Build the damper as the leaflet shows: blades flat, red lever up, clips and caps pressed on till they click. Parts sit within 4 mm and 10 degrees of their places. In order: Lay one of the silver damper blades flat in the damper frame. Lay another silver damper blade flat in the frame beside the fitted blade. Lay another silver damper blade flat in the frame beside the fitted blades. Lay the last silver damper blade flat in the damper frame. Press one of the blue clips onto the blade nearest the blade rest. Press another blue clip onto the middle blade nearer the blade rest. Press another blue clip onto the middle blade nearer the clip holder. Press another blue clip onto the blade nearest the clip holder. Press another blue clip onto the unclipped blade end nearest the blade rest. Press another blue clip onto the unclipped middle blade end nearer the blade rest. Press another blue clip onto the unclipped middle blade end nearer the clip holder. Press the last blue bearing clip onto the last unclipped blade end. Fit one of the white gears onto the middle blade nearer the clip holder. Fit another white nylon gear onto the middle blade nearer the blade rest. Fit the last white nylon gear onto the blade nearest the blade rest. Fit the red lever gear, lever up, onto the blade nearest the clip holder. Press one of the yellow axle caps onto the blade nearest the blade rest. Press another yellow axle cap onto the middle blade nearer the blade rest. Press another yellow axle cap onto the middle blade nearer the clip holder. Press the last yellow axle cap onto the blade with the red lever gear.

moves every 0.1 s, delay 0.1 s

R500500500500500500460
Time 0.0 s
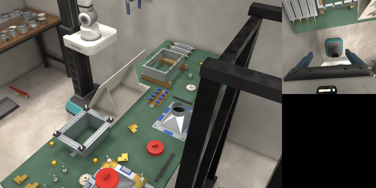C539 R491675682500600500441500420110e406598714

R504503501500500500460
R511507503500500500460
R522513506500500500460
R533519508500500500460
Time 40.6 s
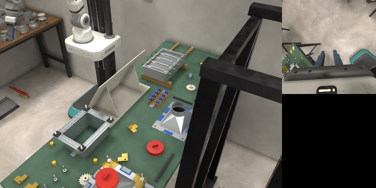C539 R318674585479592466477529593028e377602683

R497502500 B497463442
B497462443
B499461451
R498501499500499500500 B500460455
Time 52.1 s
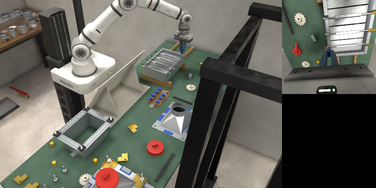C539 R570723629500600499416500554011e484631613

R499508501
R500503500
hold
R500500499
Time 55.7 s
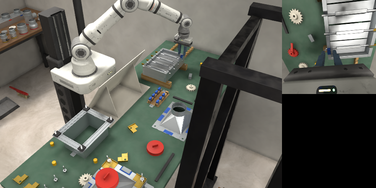C539 R570728629500600501416499554026e486632613

R483487462499501500500
R479496453
R477502450
R477506450
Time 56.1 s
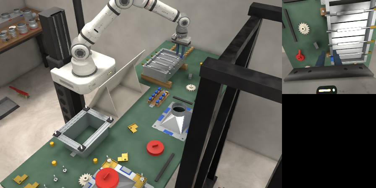C539 R563722614500600500416500554026e479625606

R476509450
R476511451
R476512452
R475513452
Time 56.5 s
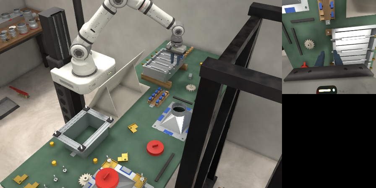C539 R552726590500600500416500554029e473619594

R475514452
R476517453
R477521454
R479525459500499500500
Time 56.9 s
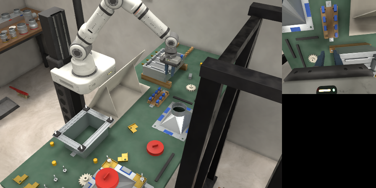C539 R544732572500600500416500554029e470618587

R482529466
R488528477
R494524489
R498517496
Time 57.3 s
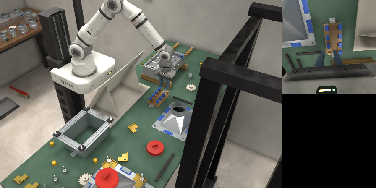C539 R536744557500600501416499554029e472622578

R499511499
R500506500
hold
hold
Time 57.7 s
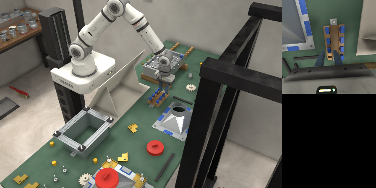C539 R536749556500600500416500554029e475624577

hold
hold
hold
R500506500
R499512500
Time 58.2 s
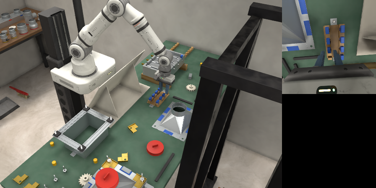C539 R536750556500600500416500554029e475624577

R499515500
R500513500
R500508500
hold
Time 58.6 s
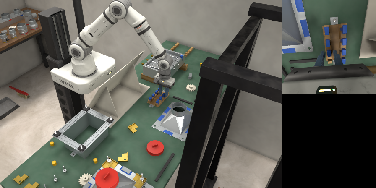C539 R536755556500600500416500554029e477627576

hold
R500499500500500500471
hold
hold
hold
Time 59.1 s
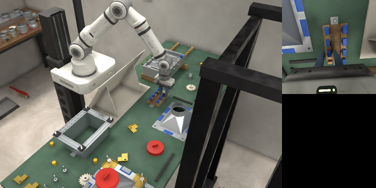C539 R536756556500600500416500554022e478627576

hold
hold
hold
hold
R499492500
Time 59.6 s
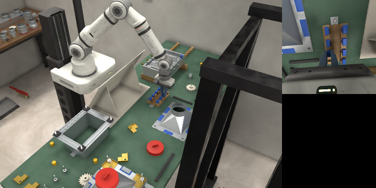C539 R536756556500600500416500554011e478627576

R500482501
R503472507
R507466514
R513464525499501500500
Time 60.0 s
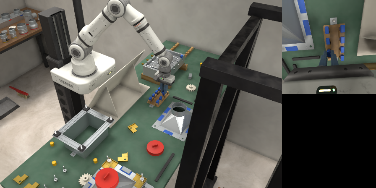C539 R537747558500600500416500554011e473622579

R518466534
R522469539500501499500
R523472541
R523473542500501500500
